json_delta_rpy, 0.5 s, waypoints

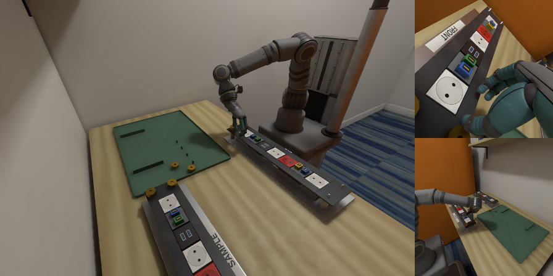R 446 62 69, 0 5 -100, 12 99 5, 36, tips 15 18 104, 18 66 105, 3 67 106. Base. Camera 854 552 453, -40 -73 -55, -86 50 -3

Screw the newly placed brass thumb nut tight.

{"arm": {"position": {"x": -0.9, "y": -26.7, "z": -1.8}, "rotation": {"roll": 0.0, "pitch": -0.1, "yaw": 0.1}, "grip": 0.54, "thumb": {"thumb_x": -5.8, "thumb_y": -7.8, "thumb_z": 0.4}, "index": {"index_x": 0.0, "index_y": -0.1, "index_z": 0.0}, "middle": {"middle_x": 0.0, "middle_y": 0.1, "middle_z": 0.0}}, "base": {"forward": 0.0, "left": -0.1, "turn_left": 0.0}}
